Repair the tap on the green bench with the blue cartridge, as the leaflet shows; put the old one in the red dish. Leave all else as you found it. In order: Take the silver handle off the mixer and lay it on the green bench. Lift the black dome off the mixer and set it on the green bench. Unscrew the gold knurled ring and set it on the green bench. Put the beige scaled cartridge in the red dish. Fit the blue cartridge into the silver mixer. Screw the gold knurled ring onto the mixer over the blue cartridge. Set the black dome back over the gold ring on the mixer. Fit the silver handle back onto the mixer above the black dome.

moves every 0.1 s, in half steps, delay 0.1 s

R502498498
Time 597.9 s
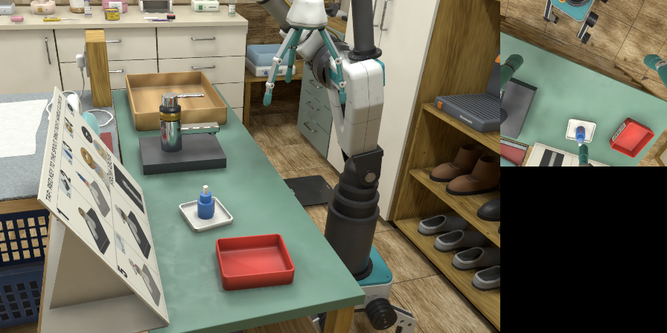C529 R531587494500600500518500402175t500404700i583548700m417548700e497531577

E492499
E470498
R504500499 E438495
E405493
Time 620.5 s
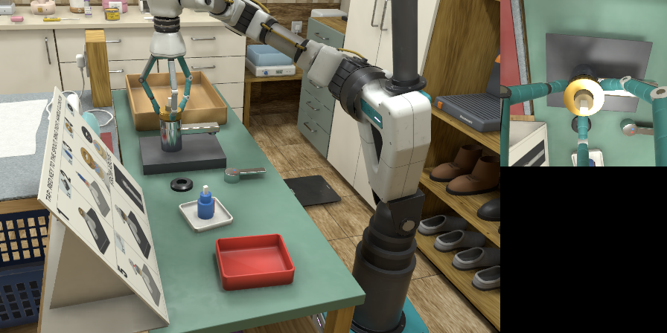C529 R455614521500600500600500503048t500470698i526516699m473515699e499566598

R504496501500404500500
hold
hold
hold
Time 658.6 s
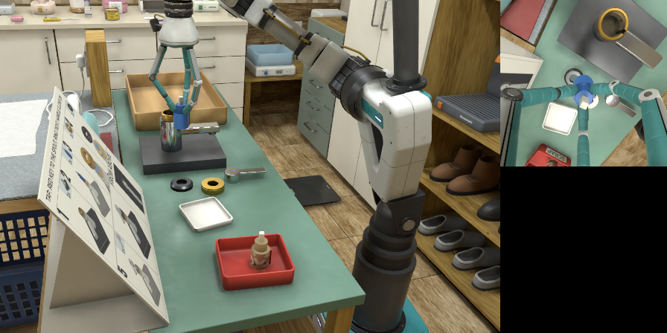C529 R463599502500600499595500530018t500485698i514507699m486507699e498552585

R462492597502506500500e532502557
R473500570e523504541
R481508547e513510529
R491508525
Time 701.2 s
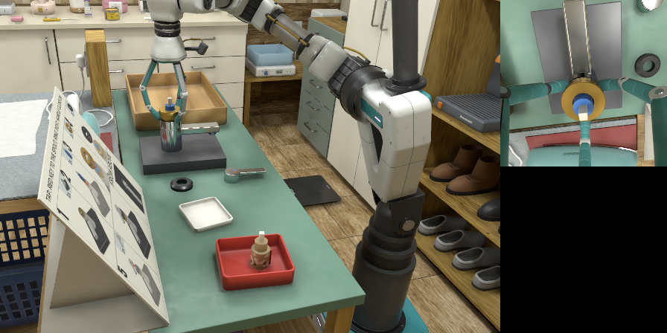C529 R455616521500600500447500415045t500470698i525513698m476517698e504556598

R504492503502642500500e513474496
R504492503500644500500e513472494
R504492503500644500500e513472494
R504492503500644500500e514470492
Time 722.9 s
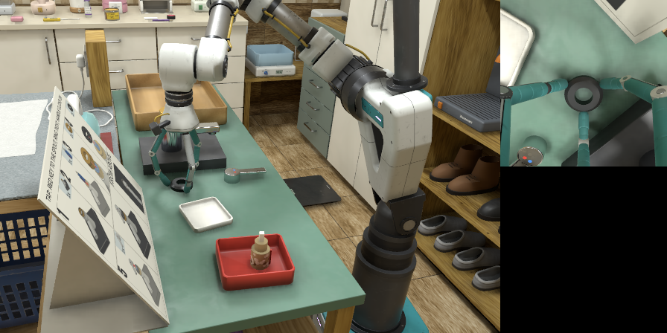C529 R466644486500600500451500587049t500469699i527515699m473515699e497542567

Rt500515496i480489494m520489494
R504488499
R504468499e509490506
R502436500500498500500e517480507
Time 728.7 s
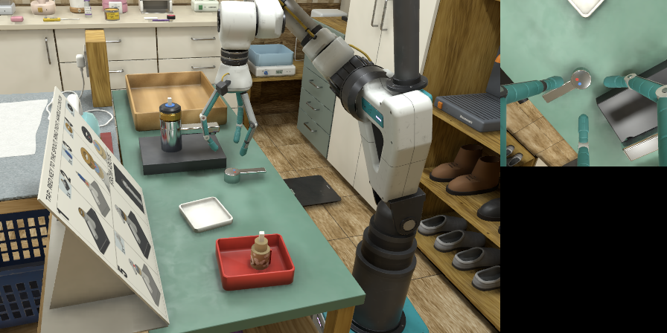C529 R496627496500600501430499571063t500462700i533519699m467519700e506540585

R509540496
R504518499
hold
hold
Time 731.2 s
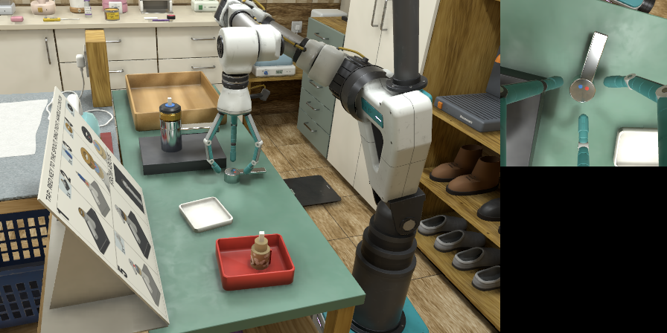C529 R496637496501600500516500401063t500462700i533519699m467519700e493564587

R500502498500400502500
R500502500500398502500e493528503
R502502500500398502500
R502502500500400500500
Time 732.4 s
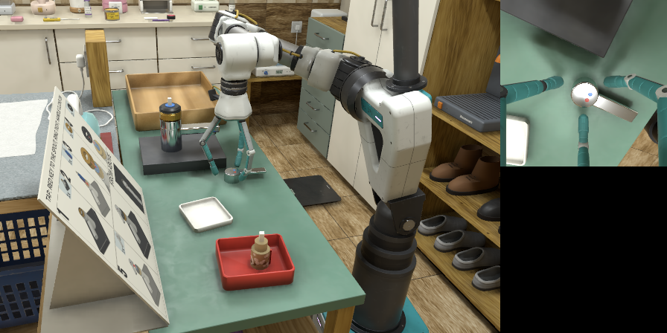C529 R495641496500600500598500521063t500462700i533519699m467519700e489576587

hold
hold
R504500499
hold
hold
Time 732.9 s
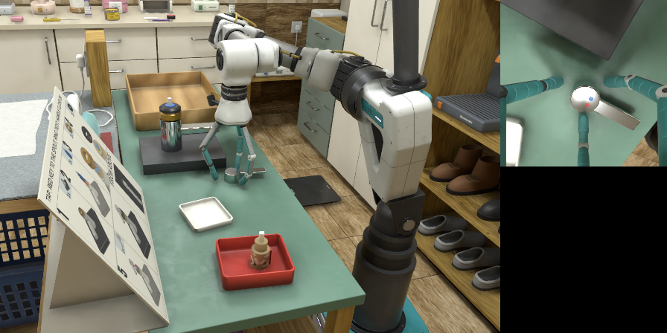C529 R495643496500600500597500522063t500462700i533519699m467519700e489578587

hold
Rt500503500i498499500m503499500
Rt500509500i493496500m508496500
Rt500512500i490494500m511494500
Rt500513500i490494500m511494500
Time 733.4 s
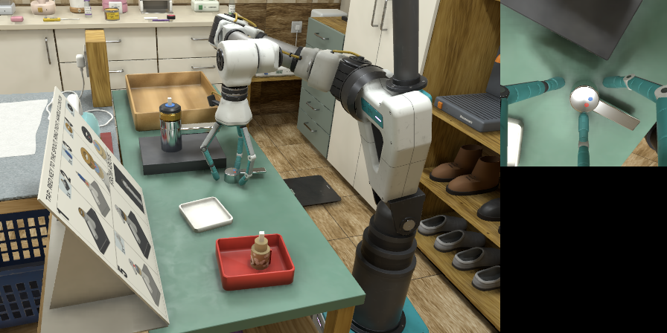C529 R495643496500600500597500522051t500469700i528516699m472516700e489578587

Rt500506500i490494500m510494500
Rt500501500i496498500m501500500
Rt500515495i484491494m518490493
Rt500529489i467481485m534480484
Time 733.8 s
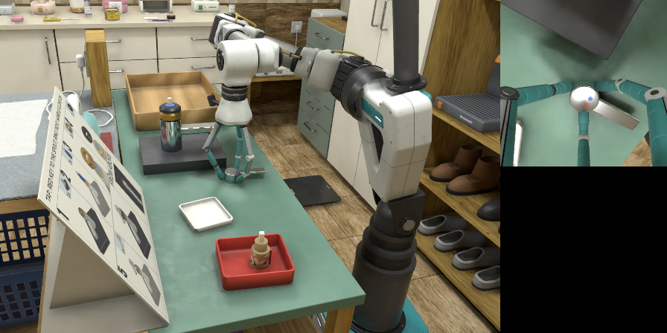C529 R495643496500600500597500522037t500476700i522512700m478513700e489578587

R500494498t500529489i466480484m536479483
R502478498t500527490
R500454498m535477484
R498420502t500526491m534477484
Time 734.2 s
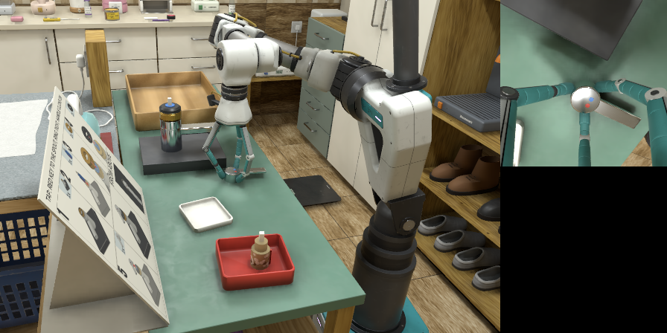C529 R495642496500600500597500522033t500479698i521512699m480513699e490576587

R491390506
R477374514t500530489i462478481m539474480e522444512
R463372522t500533487i457475478m543472477e524448515
R445378531t500537485i453473475m547470473e525454519
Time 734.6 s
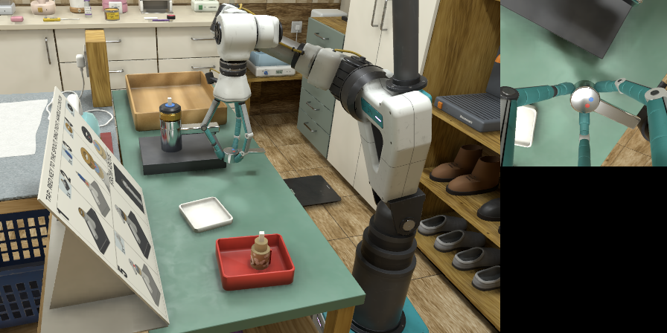C529 R492624498500600499598500522033t500479698i520512699m480513699e493567588

R431390540502498498500
R415402551e542438526
R406418558e545438529
R397432564e545444529
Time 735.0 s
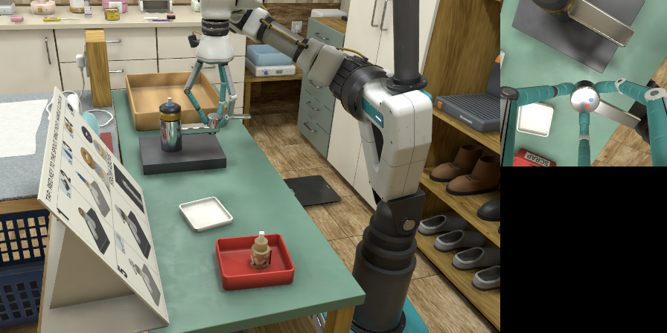C529 R480607506501600500597499523033t500479698i520512699m480513699e498558592

R392448565500500502500e533460518
R399466561e520478512
R417480552e507496507
R440496538e497512506
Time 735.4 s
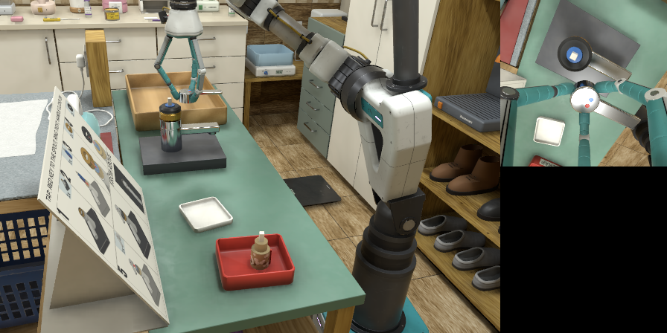C529 R462598516501600500597499523033t500479698i520512699m480513699e503553594

R459506525e497512506
R477508512e499510506
Re498506502
hold
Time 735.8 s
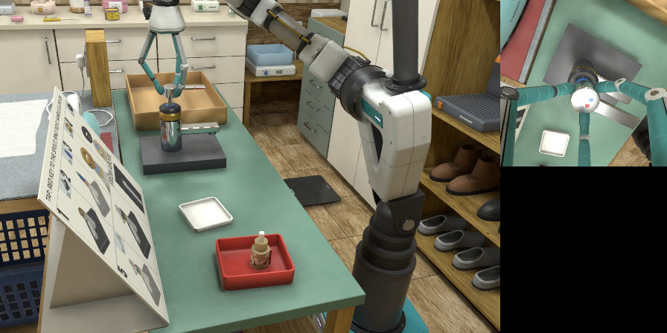C529 R455599521501600500597499523033t500479698i520512699m480513699e502554594

hold
Rt500536485i453473474m547469472
R502498498500502500500
R502498498500504500500
R502502498
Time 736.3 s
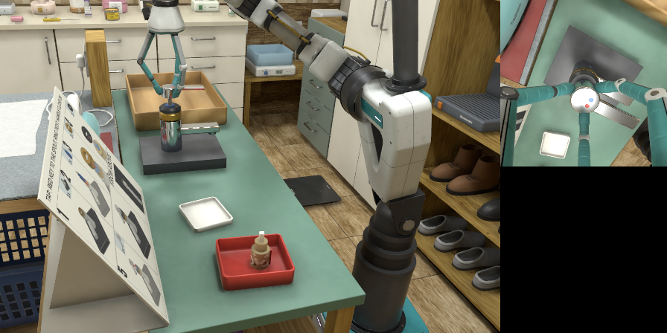C529 R454600521500600500597500523033t500479698i520512699m480513699e502554594

R502506498
R502508498
R502510498
R503510496
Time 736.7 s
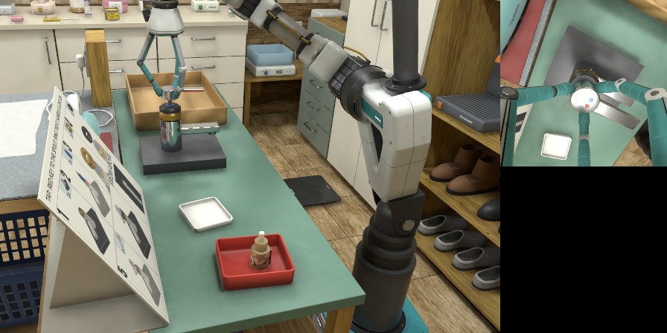C529 R454601521500600500598500521033t500479698i520512699m480513699e502555595

R505510497
R502510498
R502508498
R502508498
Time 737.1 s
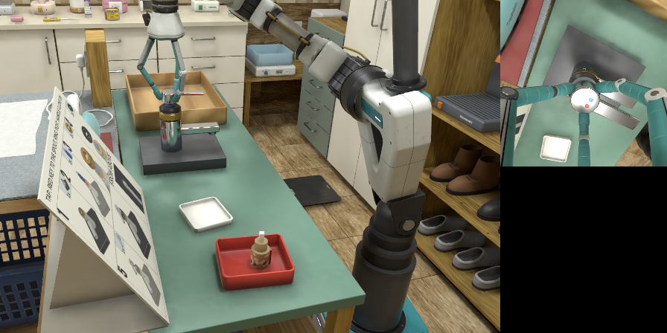C529 R454603521500600500598500521033t500479698i519513699m479513699e502556595

R502508498
R502510498
R502510498
R502512498
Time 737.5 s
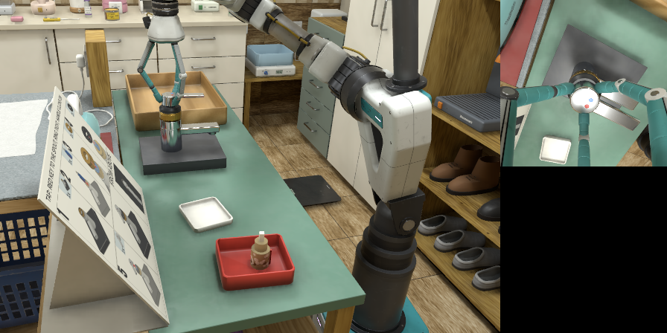C529 R454605521500600500598500521032t500479698i519513698m479512699e502557596

R502516498
R502520498
R502522498
R502522498
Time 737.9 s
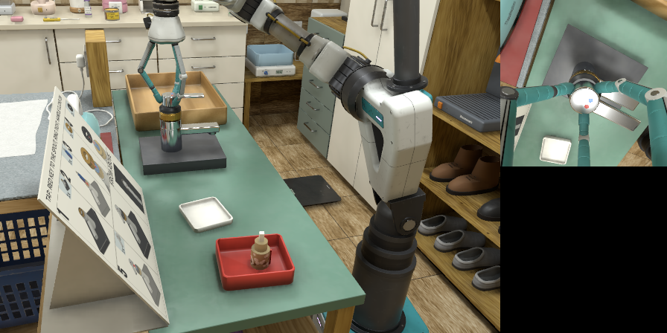C529 R455605521500600500598500521032t500479698i519512698m480512699e502557596

Rt500538484i455473476m548472474
hold
R500498498500500500500
hold
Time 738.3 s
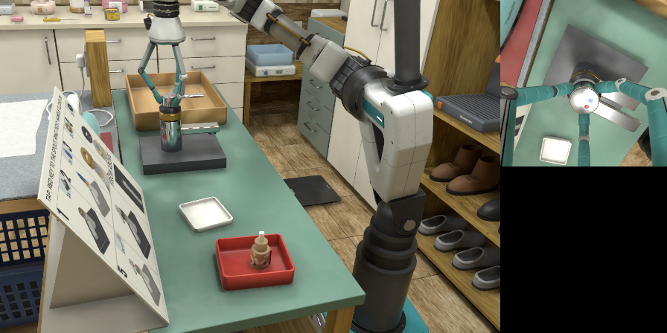C529 R455605521500600499598500521032t500479698i519512698m480513698e501557596

hold
hold
hold
hold
R502502498502500500500
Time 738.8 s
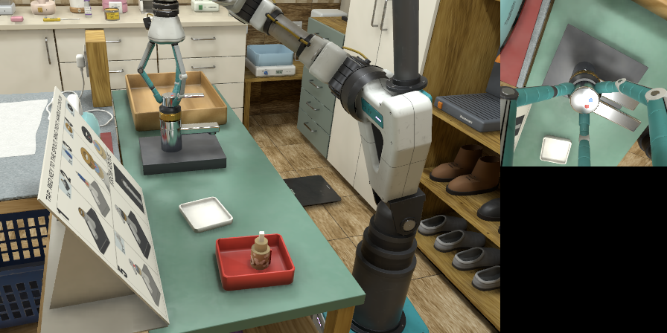C529 R454605521500600499598500521032t500479698i519513698m480513699e501557596

hold
R502498498
R502496498
R502494498
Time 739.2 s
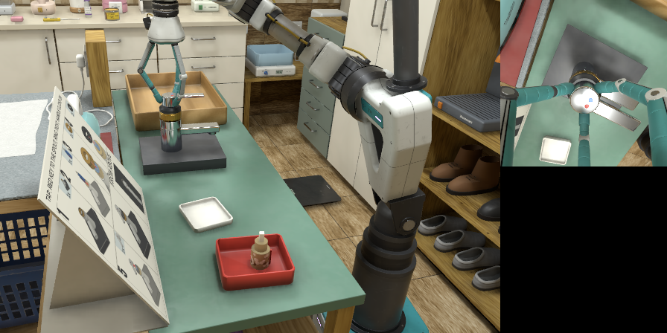C529 R454605521500600500598500521032t500479698i519512698m480513699e501557595

R502492498
hold
hold
R502494498t500529489i465479484m537478483
Rt500510497i487492496m513492496
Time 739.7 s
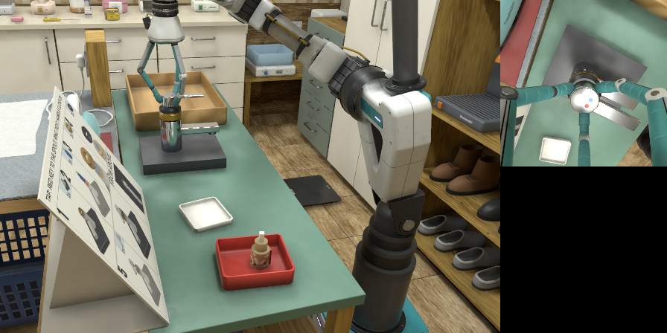C529 R454605521500600500598500521034t500479698i520513699m479513699e501557595

Rt500499500i501500500m499500500
R502490498500498500500t500499500i501500500m499500500
R502474498t500499500i501500500m499500500
R506454501500500500500t500498500i501501500m499500500e507482495
R517438519t500494500i504503500m496502500e525464507
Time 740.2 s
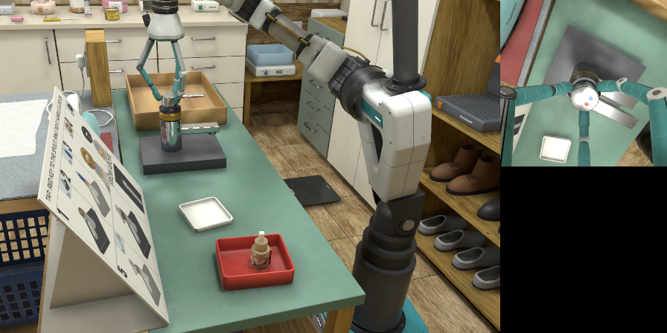C529 R454601521500600500598500522039t500476698i522514699m476514700e502556595

R533430543t500488501i510505500m490506500e542462526
R548428572t500484501i514507500m487507500e552476548
R560430591t500485501i513506500m488506500e557494564
R565436598t500490500i508504500e557506567
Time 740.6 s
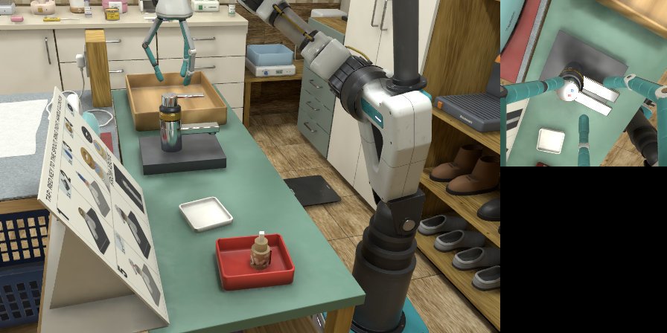C529 R461590531500600500598500521072t500458699i536521699m463521700e510550601

R566444596e557510566
R555460577e549510554
R540478556e541506540
R523490531
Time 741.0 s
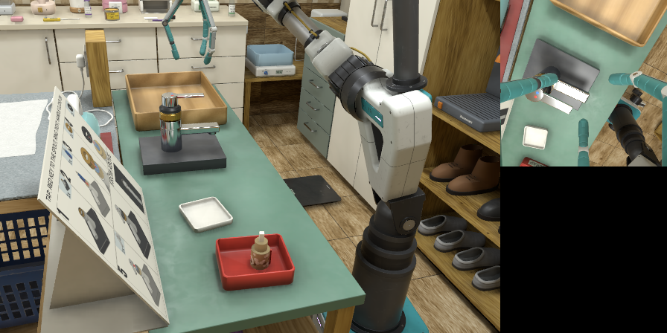C529 R470582546500600499598501521079t500454699i539523699m460523700e519551611

hold
R506496501
hold
hold
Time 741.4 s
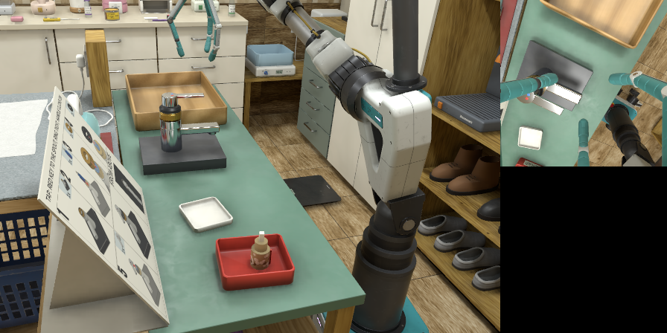C529 R471582548500600500598500521079t500454699i539523699m460523700e521551612

hold
hold
hold
hold
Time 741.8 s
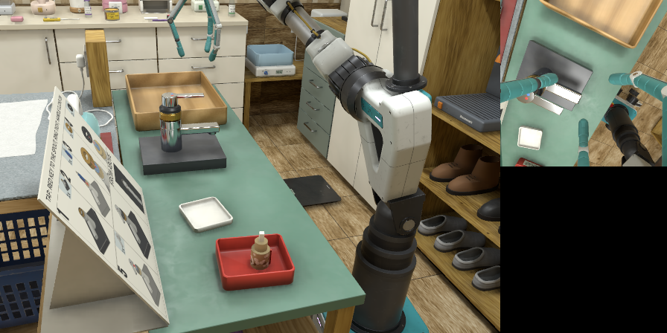C529 R471582548500600500598500521079t500454699i539523699m460523700e521551612

hold
hold
hold
hold
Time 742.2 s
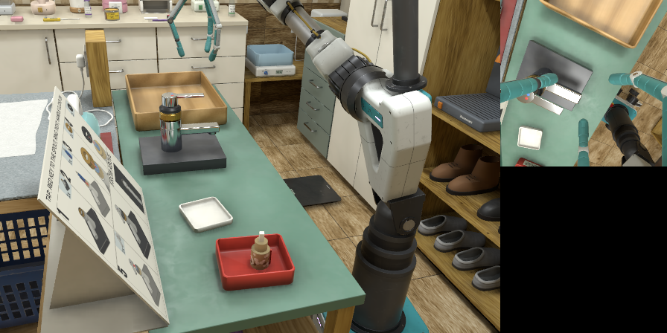C529 R471582548500600500598500521079t500454699i539523699m460523700e521551612

done
